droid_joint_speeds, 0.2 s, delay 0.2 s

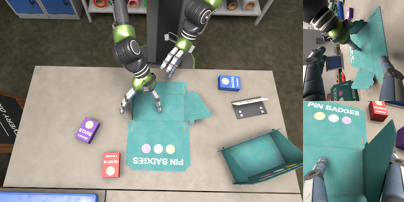R joints -17 -7 85 38 -47 58, 518 -72 832, 67 -4 -74, 18 -96 22, 126, tips 0 -75 145, 12 74 146, -12 74 147. L joints -43 -29 107 -11 -51 22, 378 19 900, 84 -41 -36, -32 16 -93, 126, tips 0 75 145, 12 -74 147, -12 -74 147. Torso joints 757. Base. Camera 787 -6 1596, -37 -3 -93, -11 99 1

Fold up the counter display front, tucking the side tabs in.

[0.00, 0.00, 0.00, 0.00, 0.00, 0.00, 0.00, 0.000, 0.000, 0.000, 0.000, 0.000, 0.000, 0.000, 0.000, 0.000, 0.00, 0.00, 0.01, 0.00, 0.00, 0.00, 0.00, 0.000, 0.000, 0.000, 0.000, 0.000, 0.000, 0.000, 0.000, 0.000, 0.000, 0.000, 0.000, 0.00]
